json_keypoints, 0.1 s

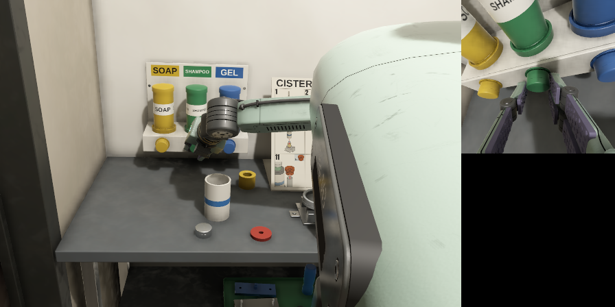R 797 428 95, 69 38 -61, 17 -91 -38, 30. Camera -146 216 518, 90 12 -41, 14 -99 4
{"arm": {"points": [714.0, 381.4, 168.1, 793.0, 450.6, 104.7, 801.8, 404.7, 85.7]}}

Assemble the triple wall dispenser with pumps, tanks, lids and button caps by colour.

{"arm": {"points": [715.9, 380.5, 168.1, 794.0, 454.3, 106.6, 804.6, 399.1, 83.8]}}
